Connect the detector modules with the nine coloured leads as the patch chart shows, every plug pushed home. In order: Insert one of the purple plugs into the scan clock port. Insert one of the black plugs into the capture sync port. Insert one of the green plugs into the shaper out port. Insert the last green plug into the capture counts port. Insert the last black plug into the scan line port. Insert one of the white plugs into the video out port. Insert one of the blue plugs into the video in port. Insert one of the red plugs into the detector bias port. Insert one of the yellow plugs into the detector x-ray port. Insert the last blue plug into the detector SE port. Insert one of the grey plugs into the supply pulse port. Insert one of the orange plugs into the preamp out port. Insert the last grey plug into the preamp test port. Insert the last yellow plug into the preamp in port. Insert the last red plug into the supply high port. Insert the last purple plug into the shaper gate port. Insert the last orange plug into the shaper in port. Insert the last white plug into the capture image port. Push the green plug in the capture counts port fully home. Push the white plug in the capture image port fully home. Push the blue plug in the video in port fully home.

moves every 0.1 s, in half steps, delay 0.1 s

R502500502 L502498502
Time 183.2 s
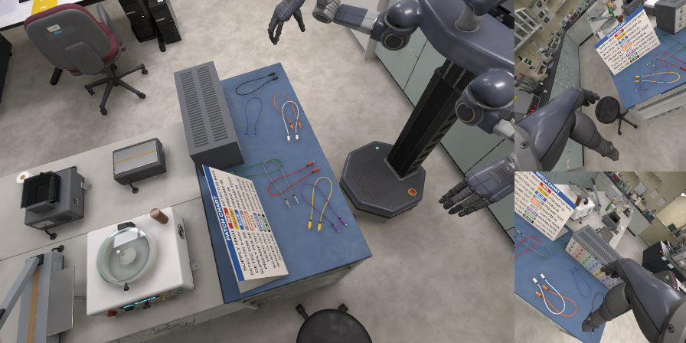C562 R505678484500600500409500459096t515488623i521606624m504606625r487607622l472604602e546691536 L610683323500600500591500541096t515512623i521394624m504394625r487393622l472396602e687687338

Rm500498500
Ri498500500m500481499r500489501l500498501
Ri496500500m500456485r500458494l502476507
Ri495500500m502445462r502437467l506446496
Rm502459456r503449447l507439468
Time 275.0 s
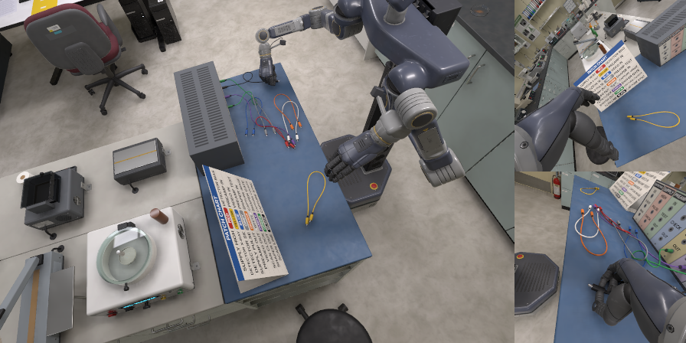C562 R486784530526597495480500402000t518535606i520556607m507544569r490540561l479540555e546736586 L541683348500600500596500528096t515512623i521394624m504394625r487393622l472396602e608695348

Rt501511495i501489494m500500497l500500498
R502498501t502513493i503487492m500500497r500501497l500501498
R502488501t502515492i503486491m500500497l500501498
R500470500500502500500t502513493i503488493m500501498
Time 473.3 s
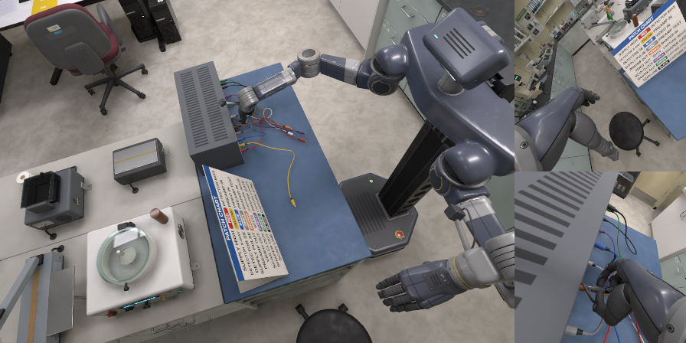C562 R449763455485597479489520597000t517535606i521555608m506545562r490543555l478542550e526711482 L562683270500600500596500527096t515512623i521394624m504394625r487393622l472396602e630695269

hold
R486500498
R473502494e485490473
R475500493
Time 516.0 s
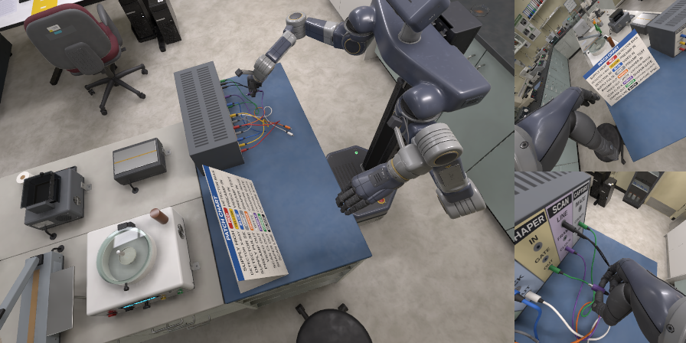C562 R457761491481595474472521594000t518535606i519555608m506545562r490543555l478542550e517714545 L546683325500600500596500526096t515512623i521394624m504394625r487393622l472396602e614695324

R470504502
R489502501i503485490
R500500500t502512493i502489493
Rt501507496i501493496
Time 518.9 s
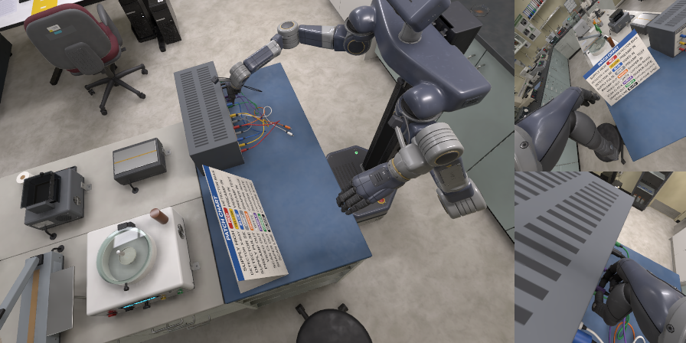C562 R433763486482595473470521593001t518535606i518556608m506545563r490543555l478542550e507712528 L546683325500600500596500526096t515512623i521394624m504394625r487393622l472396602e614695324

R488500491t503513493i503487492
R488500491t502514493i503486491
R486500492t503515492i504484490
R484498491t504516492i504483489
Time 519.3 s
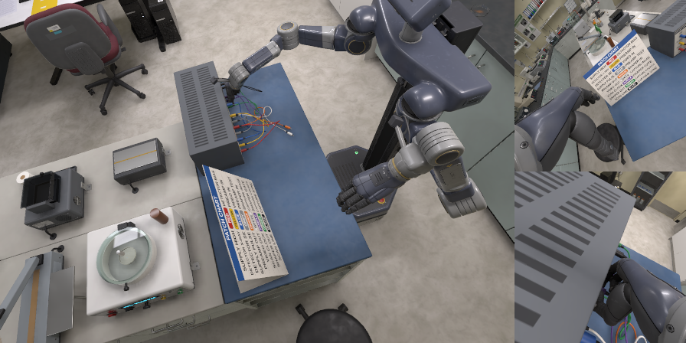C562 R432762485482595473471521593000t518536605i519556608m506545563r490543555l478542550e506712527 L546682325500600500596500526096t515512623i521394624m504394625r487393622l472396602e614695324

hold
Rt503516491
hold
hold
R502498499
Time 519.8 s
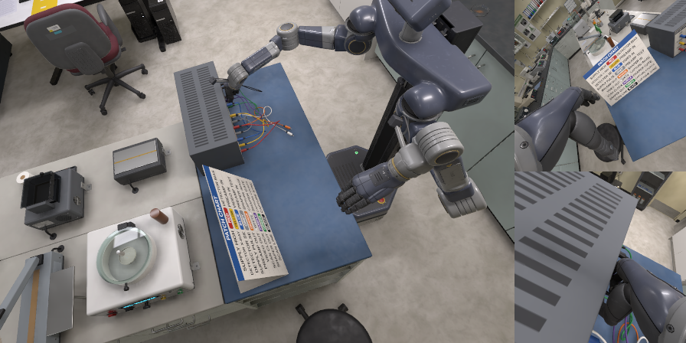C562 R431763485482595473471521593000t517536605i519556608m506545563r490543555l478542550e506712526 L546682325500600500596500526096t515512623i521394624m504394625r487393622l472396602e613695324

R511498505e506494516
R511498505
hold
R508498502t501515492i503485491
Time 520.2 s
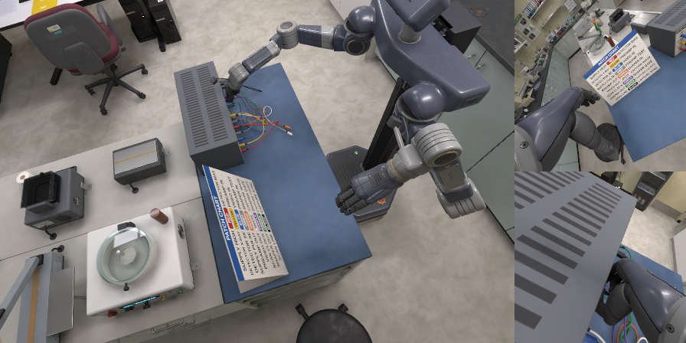C562 R432763485481594473470521593000t518536605i519556608m506545563r490543555l478542550e506711528 L545683324500600500596500527096t515512623i521394624m504394625r487393622l472396602e614695324

Rt501515491i504484490
Rt501513493i503487492
Rt500504498i501495498
Rt500499500i500501500
Rt500498500i500502500
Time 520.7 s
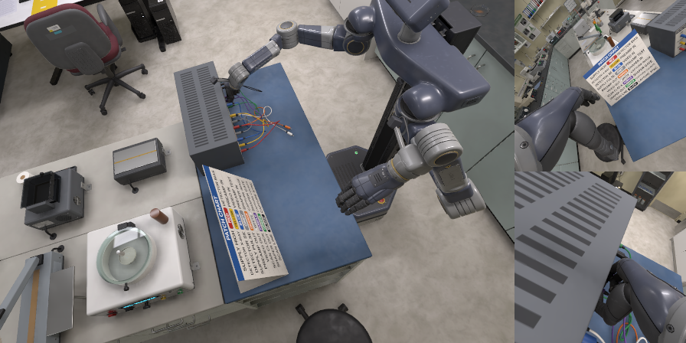C562 R432763485481594473470521593000t519535606i519556608m506545563r490543555l478542550e506711528 L546683324500600500596500527096t515512623i521394624m504394625r487393622l472396602e614695324

Rt500497500i500503499
Rt500496500i500504499
Rt499493501i499508499m500499505r500498504l500498503
Rt499496500i499506500m500498507r500499504l501497504
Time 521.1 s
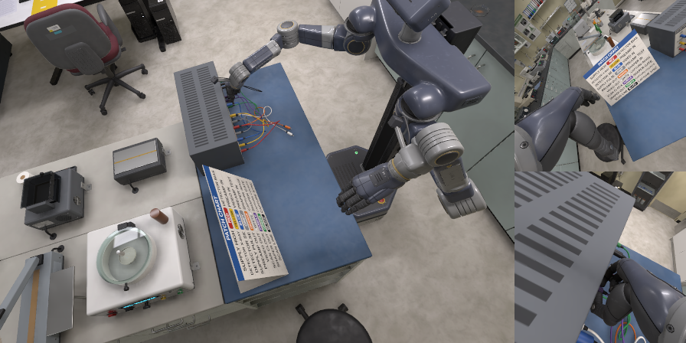C562 R433762485481595473470521593006t519532606i518560608m506545563r490543555l478542550e507711528 L546683325500600500596500526096t515512623i521394624m504394625r487393622l472396602e614695324

Rm500498507r500498507l500498504
Rt499501500m500500506r500499504l501498504
R504498501m500500504r500500502l501499505
R508490502m500500503r500500502
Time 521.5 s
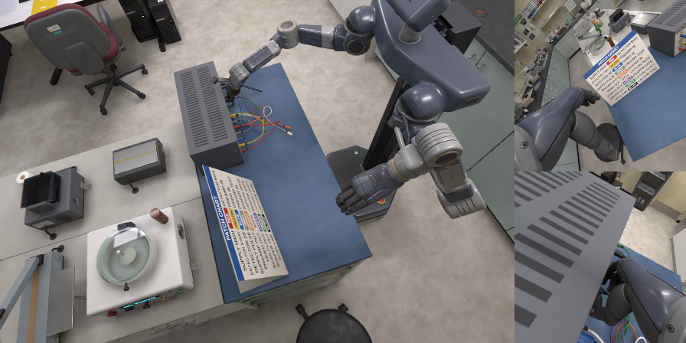C562 R432763485482595473470521593012t518528606i518566607m506543571r490541562l478539555e507711528 L546683325500600500596500526096t515512623i521394624m504394625r487393622l472396602e614695324

R513482506r500499503
R523466506500496500500
R534454503500490500500r500500502
R542448497502480501500
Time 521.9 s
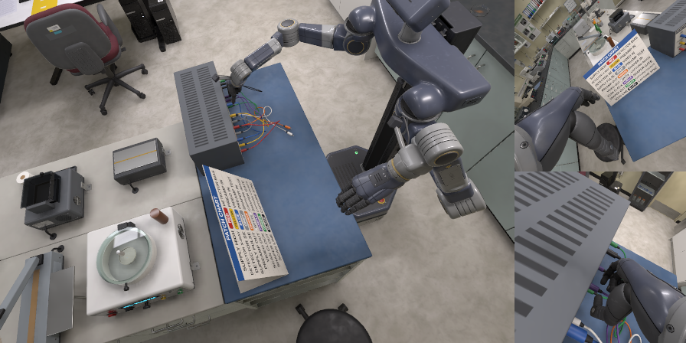C562 R435759486482595473469521593011t517528607i518566608m506543574r490540565l479539559e508710531 L546683325500600500596500526096t515512623i521394624m504394625r487393622l472396602e614695324

R547450488502466501500e517476536
R551460481504450501500e520480539
R552472477505440504500e526488542
R553480475503434503500e530496543
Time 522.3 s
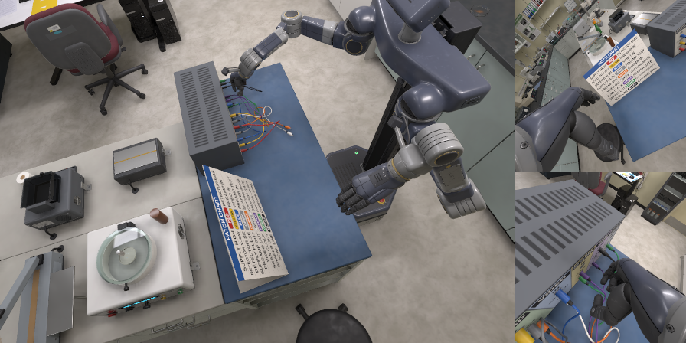C562 R445749483488595471446518582011t517529607i518566608m506543574r490540566l479539559e511706539 L546683325500600500596500526096t515512623i521394624m504394625r487393622l472396602e614695324

R554484476503430505500e535504545
R555490474503428505500e536510543
R553490473503428505500e532512536
R553494473501430504500e532516534
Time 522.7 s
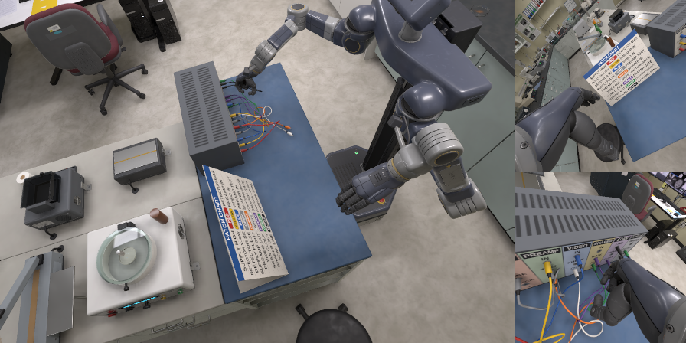C562 R457745477500596471412513545011t517529607i518566608m506543574r490540566l479539559e519706549 L546682325500600500596500526096t515512623i521394624m504394625r487393622l472396602e614695324

R553496473500430506500e531516529
R554504471498430506500e530524525
R555510472498428506500e528530520
R555516472498428508500e523534513
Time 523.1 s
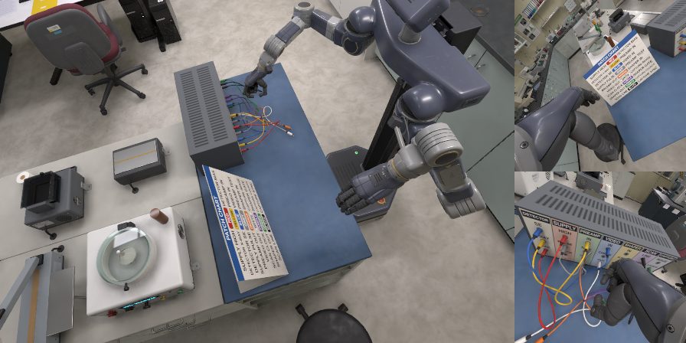C562 R469745471510596475401509493011t517529607i518566608m506543574r490540566l479539559e526710555 L546683325500600500596500526096t515512623i521394624m504394625r487393622l472396602e614695324

R554526471496430505500e519540507
R554534471496430505500e515544500
R553540473496430505500e510544494
R553546473496436505500e505544489
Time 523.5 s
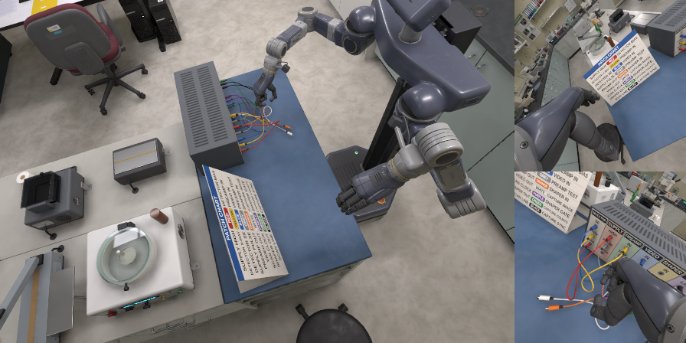C562 R481750464518597481418504443011t517529607i518566608m506543574r490540566l479539559e530718557 L546683325500600500596500526096t515512623i521394624m504394625r487393622l472396602e614695324

R551550475495446503500e504544487
R543558479498462501500e506542487
R533562484498478501500e509538488
R524550490499488502500
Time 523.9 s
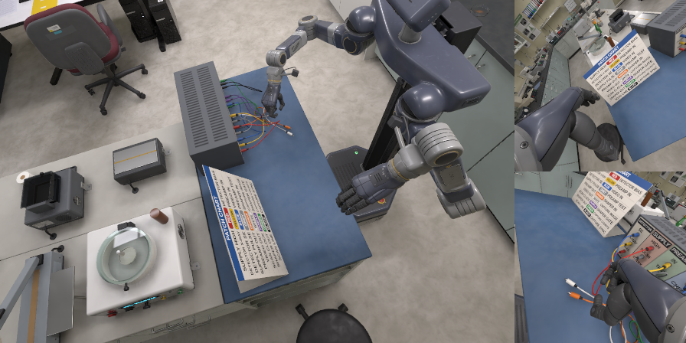C562 R492762459522597487447500415011t517529607i518566608m506543574r490540566l479539559e532727555 L546683325500600500596500526096t515512623i521394624m504394625r487393622l472396602e614695324

R516534496
R509516498500500500500
hold
hold
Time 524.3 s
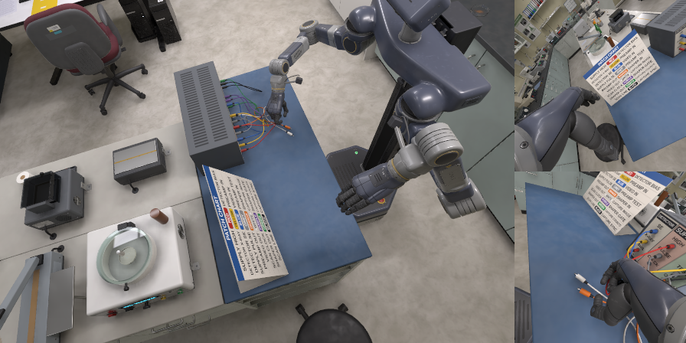C562 R495770457522597488452500412011t517529607i518566608m506543574r490540566l479539559e534732554 L546683325500600500596500526096t515512623i521394624m504394625r487393622l472396602e614695324

hold
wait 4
R507514498
R512530493500502500500
R517542490500504500500
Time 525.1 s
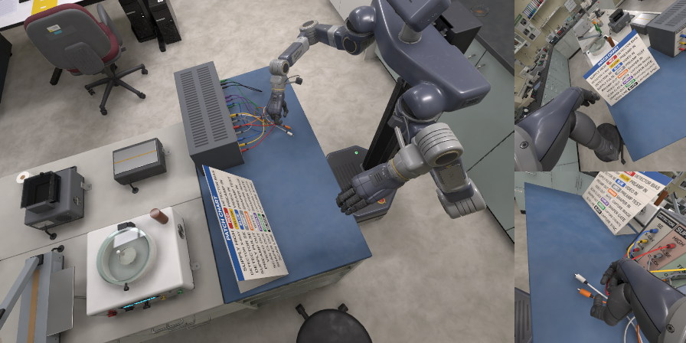C562 R496771457522597488452500412011t517529607i518566608m506543574r490540566l479539559e534733554 L546683325500600500596500526096t515512623i521394624m504394625r487393622l472396602e614695324

R517546490498504499500
R514542494e511518497
R509534496
R504522499
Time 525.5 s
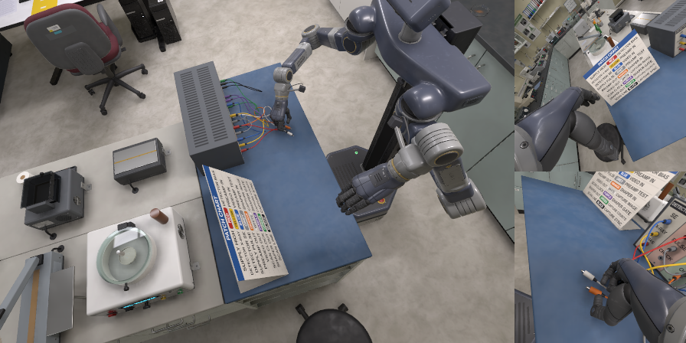C562 R499781454523596486450500414011t517529607i518566608m506543574r490540566l479539559e537738553 L546683325500600500596500526096t515512623i521394624m504394625r487393622l472396602e614695324

R504512501
R504508501
hold
R503504503502500499500
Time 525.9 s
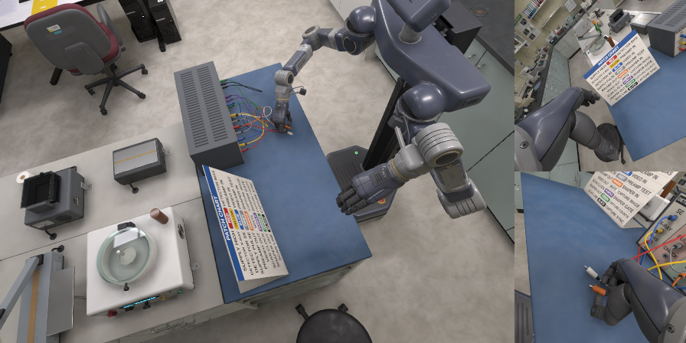C562 R499784454522597486449499414011t517529607i518565606m506543574r490540566l479539559e538739552 L546683325500600500596500526096t515512623i521394624m504394625r487393622l472396602e614695324

R503504503t500504500i500497502
Rt500505500
Ri500496501
Ri499502501
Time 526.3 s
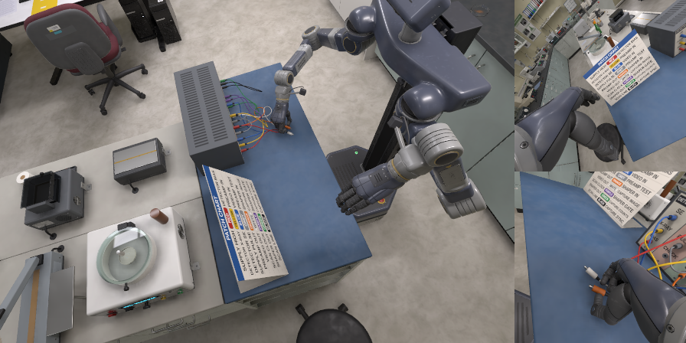C562 R499783454522597486449499414007t517531607i518564607m506543574r490540566l479539559e537739552 L546683324500600500596500526096t515512623i521394624m504394625r487393622l472396602e614695324

hold
Rt500501500
Rt500502500
Ri500501501
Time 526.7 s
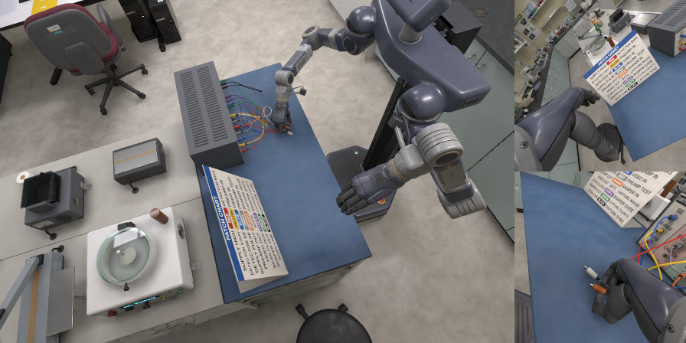C562 R499783454522597486449499414005t517534607i518565607m506543574r490540566l479539559e537739552 L546683325500600500596500526096t515512623i521394624m504394625r487393622l472396602e614695324

Rt500502500
Rt500502500
hold
hold
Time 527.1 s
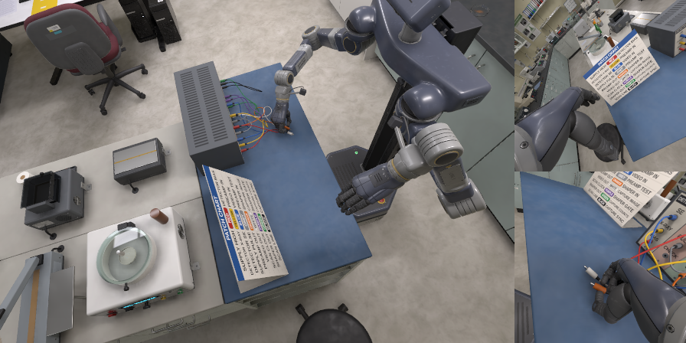C562 R499784454522597486449499414003t517536607i518565606m506543574r490540566l479539559e537739552 L546683325500600500596500526096t515512623i521394624m504394625r487393622l472396602e614695324

hold
Rt500501500
Rt500500498i500498500
Rt500499500i500498502
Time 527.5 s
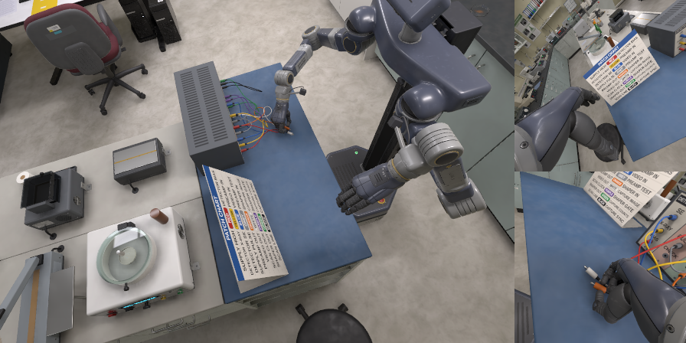C562 R499784454522597486449499414002t517537607i518565606m506543574r490540566l479539559e537739552 L546683325500600500596500526096t515512623i521394624m504394625r487393622l472396602e614695324

Rt500501500i500497502
Rt500501501i499502502
Ri499502501
hold
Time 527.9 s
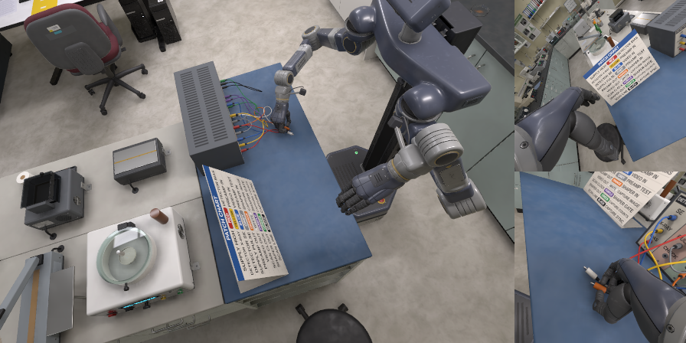C562 R499783454522597486449499414001t517537606i518563607m506543574r490540566l479539559e537739552 L546683324500600500596500526096t515512623i521394624m504394625r487393622l472396602e614695324

Rt500501500
hold
hold
hold
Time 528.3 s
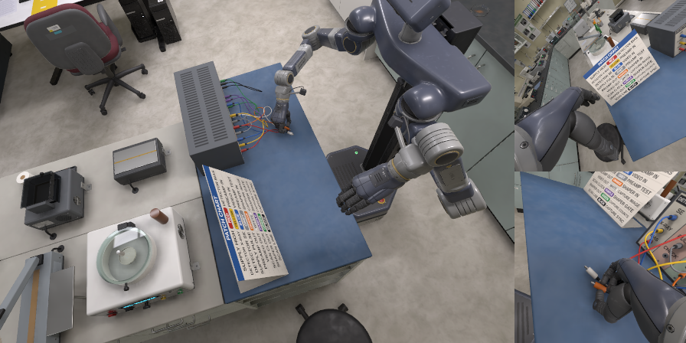C562 R499783454522597486449499414001t518538607i518564607m506543574r490540566l479539559e537739552 L546683325500600500596500526096t515512623i521394624m504394625r487393622l472396602e614695324

hold
Rt500497499i500500501
Rt501504496i501493498m500500498r500500499l500501499
Rt502511492i502487495m500500497r500500497l500500498
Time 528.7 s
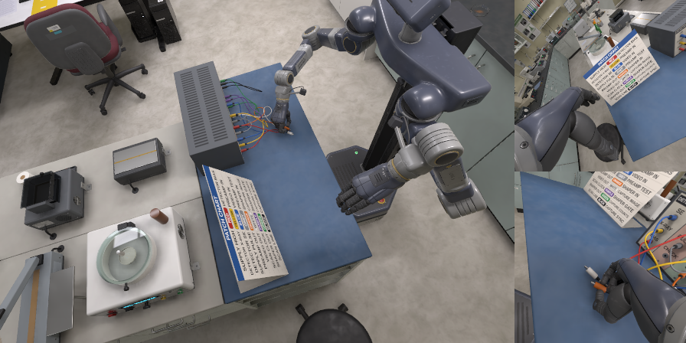C562 R499783454522597486449499414001t518537606i518564606m506543574r490540566l479539559e537739552 L546683325500600500596500526096t515512623i521394624m504394625r487393622l472396602e614695324

Rt502515491i503485493m500500497l501500497
R503504503m500500497r500500497l501500497
Rt502514492m500500497r500500497
Ri502486494m500500497r500500497l500500498
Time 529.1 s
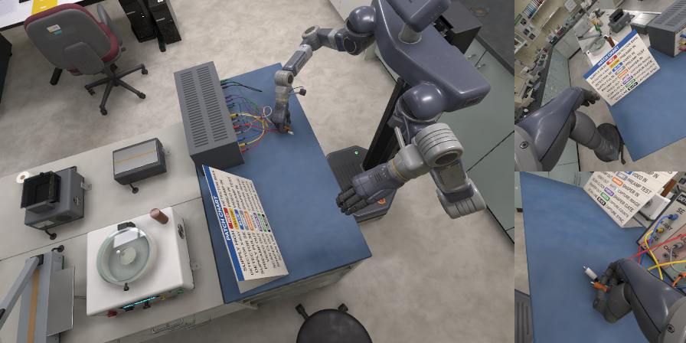C562 R499784454522597486449500414000t518540604i519561606m506543570r490540562l479539556e537739552 L546683325500600500596500526096t515512623i521394624m504394625r487393622l472396602e614695324

Rm500500497r500500497l500500498
Ri501486493m500500497l500501498
Rt502515491i499485492m500500497r500501497l500501498
hold
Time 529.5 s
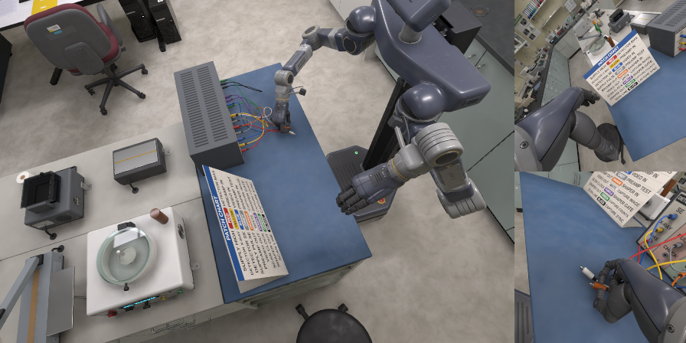C562 R499784454522597486449500414000t518540605i523561606m506543566r490540559l479540553e537739552 L546683325500600500596500526096t515512623i521394624m504394625r487393622l472396602e614695324

Rm500501498l500501498
Rm500501498r499501499
hold
hold
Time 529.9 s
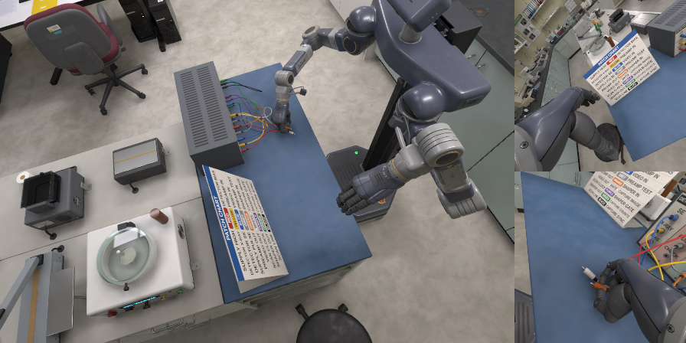C562 R500784454522597486449500414000t517541604i521561606m506544563r490541557l478541551e537739552 L546683325500600500596500526096t515512623i521394624m504394625r487393622l472396602e614695324

Rm500501499r500502499l500501500
hold
hold
hold
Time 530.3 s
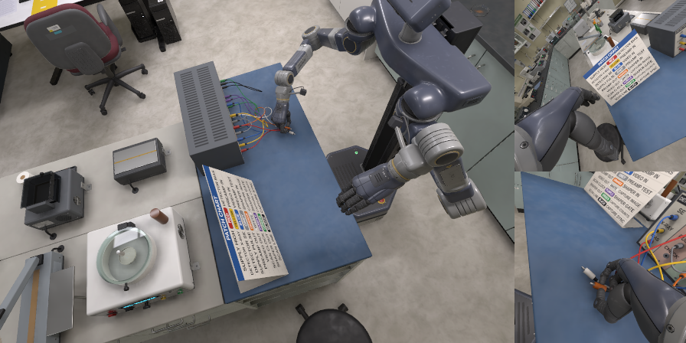C562 R500784454522597486450500414000t517541604i521561606m506545562r490543556l478542551e537739552 L546683325500600500596500526096t515512623i521394624m504394625r487393622l472396602e614695324

hold
hold
hold
hold
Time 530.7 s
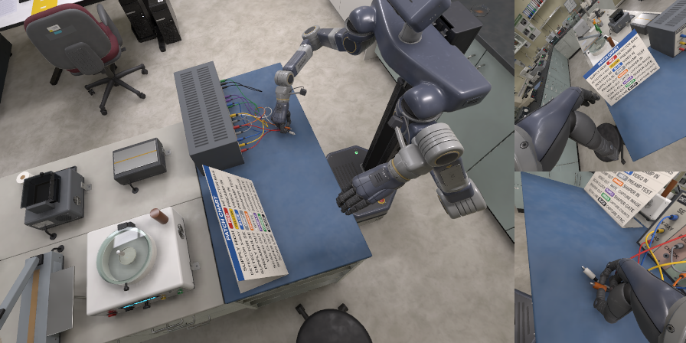C562 R500784454522596486450500414000t517541604i521561606m506545562r490543556l478542551e537739552 L546683325500600500596500526096t515512623i521394624m504394625r487393622l472396602e614695324

Rt502512493i500486493m500499501
Rt501502498i499493496m500499505r500500503l500500502
Rt500490502i498502500m500499507r500498505l501497505
Rt500487503i498507501m500498508r500497508l501496506
Rt500487503i498509502m500499507l501498506
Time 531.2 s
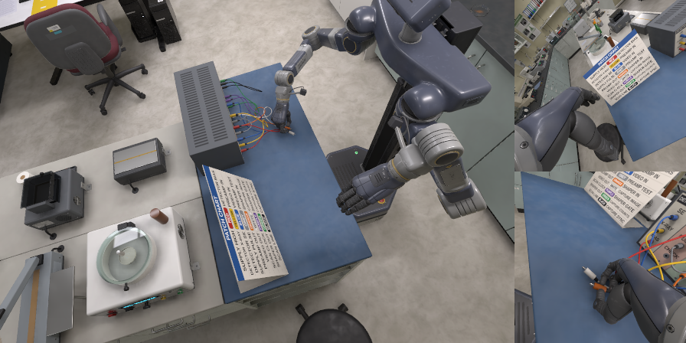C562 R500784454522597486450500414000t518538605i520560606m506544567r490542559l478541553e537739552 L546683324500600500596500526096t515512623i521394624m504394625r487393622l472396602e614695324

Ri497509503m500500505r500499505
Rt499494500i496508503r500500502
Rr500500501
R499498504t499501499i499501502
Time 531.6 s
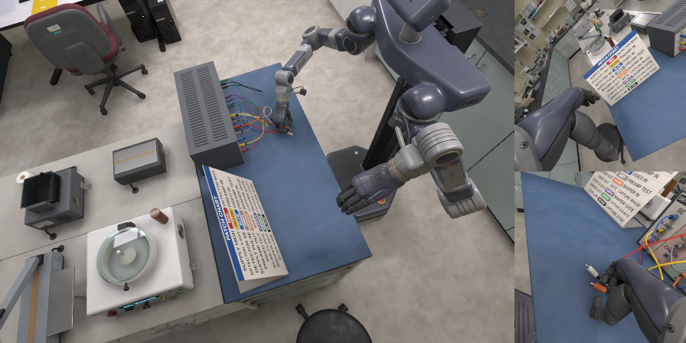C562 R500784454522597486449500414014t518526607i518566606m506543574r490540566l479539559e537739552 L546683325500600500596500526096t515512623i521394624m504394625r487393622l472396602e614695324

R495486505t501509498i501496500m500500498r500500499l500500499
R490466506t502515495i502489496m500500497r500500497l500500497
R489444509t500501500i500499500m500500501r500500501l500500501
R492442508t500503499i500496499m500500499r500500499l501500500
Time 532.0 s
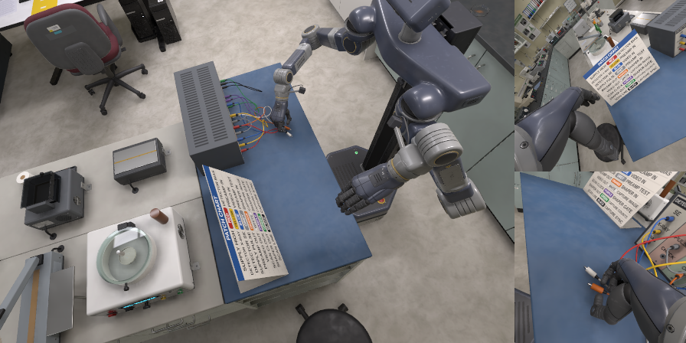C562 R498780455523597487449500414006t518532604i518563606m506543572r490540564l479539558e536737553 L546683325500600500596500526096t515512623i521394624m504394625r487393622l472396602e614695324

R492456506t499493503i499505503m500500502r500500502l500500502
R496474505t500496502
R499488504l500500501
hold
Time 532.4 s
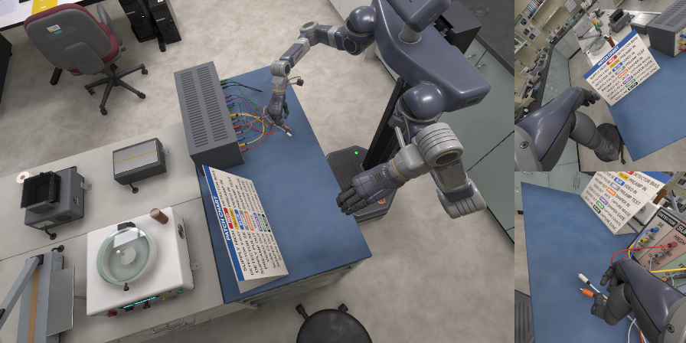C562 R496771456523597487449500414009t517530606i518564607m506543573r490540565l478539559e534733553 L546683325500600500596500526096t515512623i521394624m504394625r487393622l472396602e614695324

hold
hold
R506500502t499492500i499508500e498492501
R510500501502500499500t498485504i498517505
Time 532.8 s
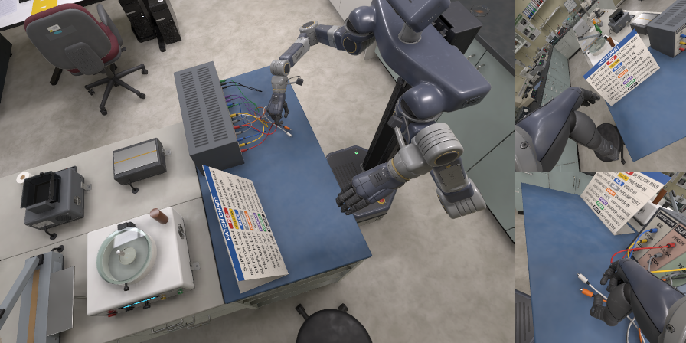C562 R496770456523597487449500414011t517528607i518565608m506543574r490540566l479539560e534733553 L546683325500600500596500526096t515512623i521394624m504394625r487393622l472396602e614695324

R514500502505502497500t497484512i497522516
R516502502507502496500t498483516i498517516
R516502502507500496500t501488513
R516500502507500498500t501494506
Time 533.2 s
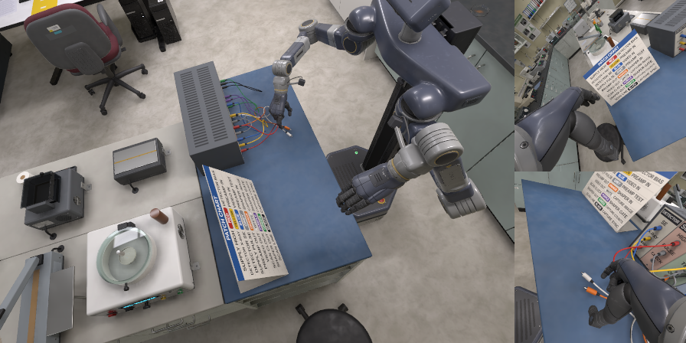C562 R499770456525596491449505414044t515508621i514590624m506543574r490540566l479539560e533731554 L546683325500600500596500526096t515512623i521394624m504394625r487393622l472396602e614695324

R516500502507500498500
R516500500505500495500t501499500
R516500500505500495500t500499500
R516500502507500496500t499499500
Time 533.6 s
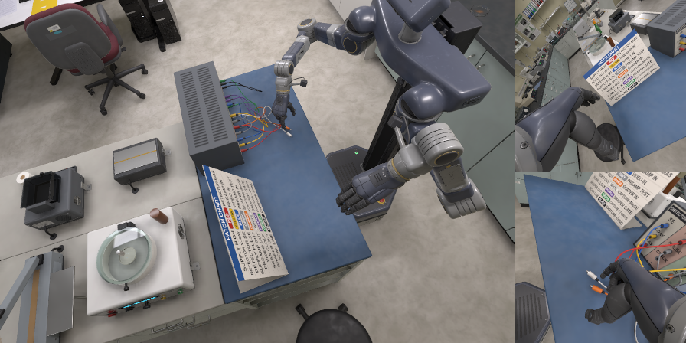C562 R502771456528596495449510415047t516504624i515590625m506543574r490540566l479539560e531729553 L546683325500600500596500526096t515512623i521394624m504394625r487393622l472396602e614695324

R516500502507500496500
R516500500505500497500
R516500502505500497500
R514504502505502497500
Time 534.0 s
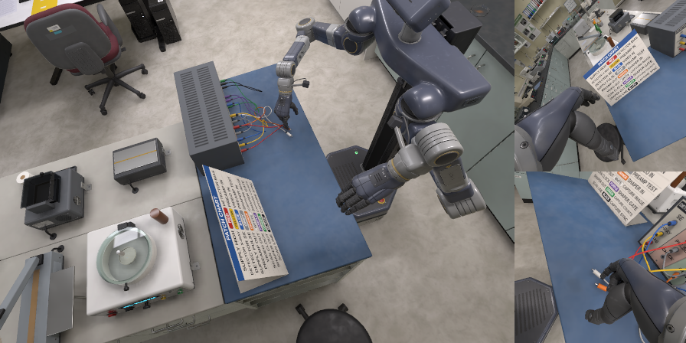C562 R506771457530595500449516415048t515504624i515590625m506543574r490540566l479539560e529728553 L546683325500600500596500526096t515512623i521394624m504394625r487393622l472396602e614695324

R510510501504500499500
R506516502502500499500
R502520501
R500522500
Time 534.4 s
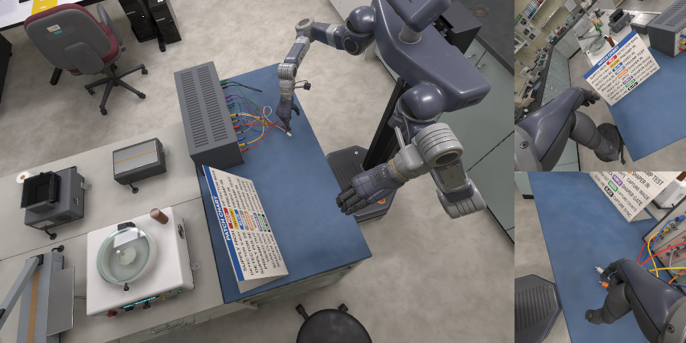C562 R507774457532595502449519416048t515504624i515590625m506543574r490540566l479539560e529728552 L546683325500600500596500526096t515512623i521394624m504394625r487393622l472396602e614695324

R500518500
R498514501
R489506503
R480500505e494494498
